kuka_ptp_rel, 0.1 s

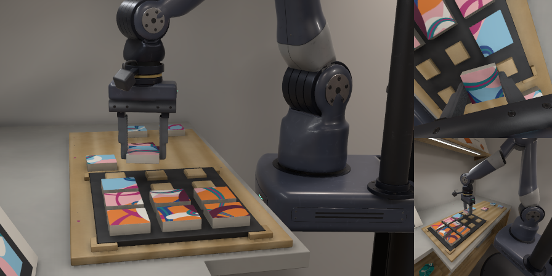R joints -31 25 97 0 57 -60, 400 203 73, 0 0 -100, 100 2 0, 54. Torso joints 426. Camera 323 1143 338, -3 -97 -25, -100 3 2

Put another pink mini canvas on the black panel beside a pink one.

PTP_REL {A1 -2.41, A2 0.35, A3 0.04, A4 0.01, A5 -0.40, A6 -0.48}
GRIP(45.4)
